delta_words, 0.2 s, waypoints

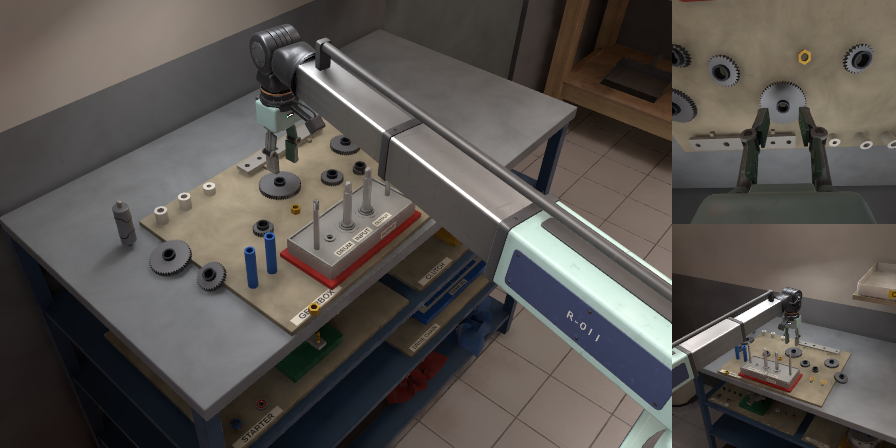R -94 739 1023, 0 100 0, -66 0 -75, 38. Base. Camera 826, 1 66 75, 100 -1 0

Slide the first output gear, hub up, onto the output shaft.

R left 8 down 19 away 10 tipaway 0 B500500500
